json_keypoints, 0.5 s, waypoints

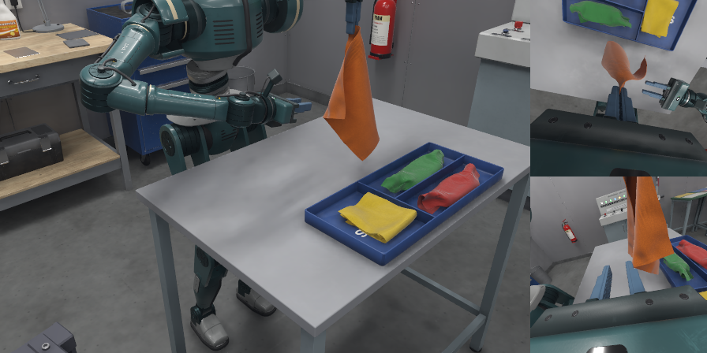R 401 -37 218, -1 98 -19, 100 0 -3, 26. L 449 86 395, 1 -1 -100, -1 -100 1, 2. Base. Camera 1197 -885 665, -65 58 -49, 68 74 -2
{"right": {"points": [401.8, -154.8, 240.5, 378.3, -37.0, 218.4, 424.0, -37.0, 217.0]}, "left": {"points": [446.9, 87.3, 514.6, 448.5, 75.1, 394.7, 448.6, 97.0, 394.5]}, "base": [0.0, 0.0, 0.000]}

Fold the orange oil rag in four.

{"right": {"points": [401.9, -155.0, 240.7, 378.4, -37.2, 218.6, 424.2, -37.2, 217.2]}, "left": {"points": [447.0, 87.4, 514.5, 448.5, 76.1, 394.6, 448.7, 96.1, 394.4]}, "base": [-0.1, -0.1, 0.000]}
